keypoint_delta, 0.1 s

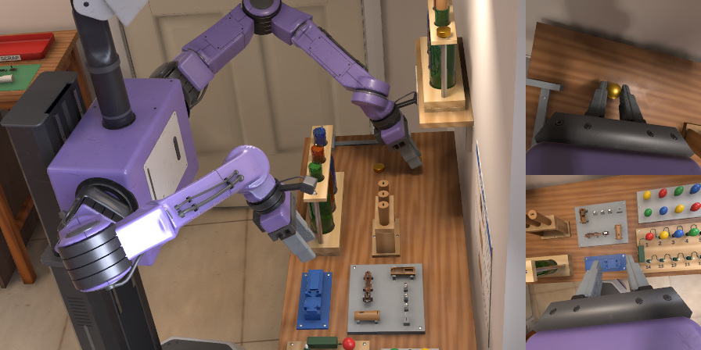R -63 1092 1228, 42 91 -1, -3 0 -100, 44. L 196 1247 1673, 44 90 -4, -8 0 -100, 25. Base. Camera 1288, -8 60 80, 99 13 0

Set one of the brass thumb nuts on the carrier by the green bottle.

R500500500 L500485500501500510499500490 B500500500
